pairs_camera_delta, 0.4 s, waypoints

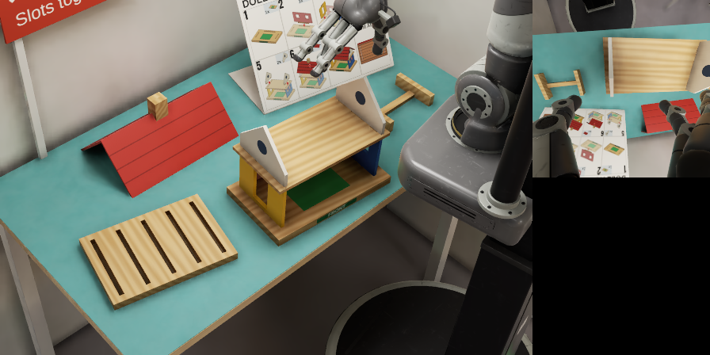R 187 -271 1843, -13 73 67, -81 31 -49, 135, tips 0 -81 176, 30 124 157, 0 78 179, -30 125 157. Camera 1443, 3 -70 -72

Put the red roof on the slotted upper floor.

position x=-88 y=-11 z=+16 rotation rx=-0.7 ry=+11.2 rz=+10.9 grip=-26 thumb thumb_x=+0 thumb_y=+11 thumb_z=-1 index index_x=+0 index_y=+0 index_z=+0 middle middle_x=+0 middle_y=-18 middle_z=-1 ring ring_x=+0 ring_y=+0 ring_z=+0
